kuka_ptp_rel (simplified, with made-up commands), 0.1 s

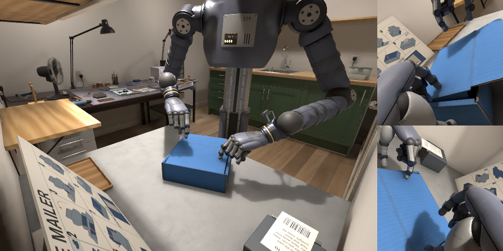R joints -27 27 -8 134 34 -54 -19, 337 -147 143, 16 13 -98, 75 63 21, 34, tips 15 13 125, 15 80 125, 6 43 74, -10 40 66, -22 39 59. L joints -1 34 -37 109 66 -38 -42, 358 36 82, 5 -38 -92, -43 83 -36, 35, tips 15 -13 124, 15 -83 125, 6 -44 74, -9 -40 66, -21 -38 59. Torso joints 842. Base. Camera 932 78 440, -87 -30 -39, -32 95 0

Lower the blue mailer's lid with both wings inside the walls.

R: PTP_REL {A1 0.00, A2 -0.07, A3 -0.05, A4 0.05, A5 -0.13, A6 -0.06, A7 0.03}
R: GRIP(33.6)
L: PTP_REL {A1 -0.03, A2 0.06, A3 0.02, A4 0.02, A5 0.11, A6 0.04, A7 -0.08}
L: GRIP(32.1)
